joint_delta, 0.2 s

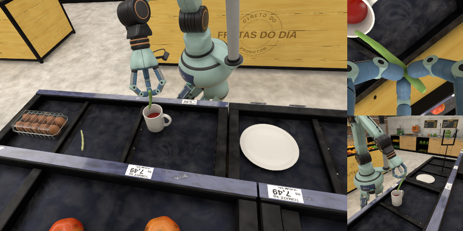R joints -32 3 111 17 34 -50, 389 318 223, 21 43 -88, 31 82 48, 9, tips 0 -11 131, 12 5 132, -12 5 132. Torso joints 176. Camera 554 787 657, -30 -59 -74, -83 55 -10

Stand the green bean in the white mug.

R521499508545503519491t500500500i495499497m504499497
